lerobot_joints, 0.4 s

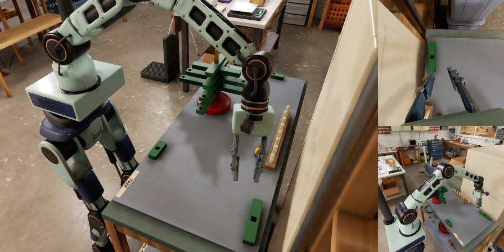R joints -5 50 -13 70 -6 55 71, 671 -108 127, 9 -27 -96, -95 -32 0, 42. Torso joints 438. Base. Camera 745 -622 707, -32 70 -64, 91 41 -1
{"j1.pos": -4.5, "j2.pos": 50.4, "j3.pos": -13.4, "j4.pos": 70.0, "j5.pos": -6.2, "j6.pos": 54.5, "j7.pos": 71.4, "grip.pos": 31, "t1.pos": 437.6, "forward.pos": 0.0, "left.pos": 0.0, "turn_left.pos": 0.0}

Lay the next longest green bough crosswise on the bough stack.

{"j1.pos": 0.4, "j2.pos": 66.6, "j3.pos": -14.8, "j4.pos": 44.9, "j5.pos": -2.1, "j6.pos": 65.9, "j7.pos": 79.2, "grip.pos": 31, "t1.pos": 437.7, "forward.pos": -0.1, "left.pos": -0.1, "turn_left.pos": 0.0}
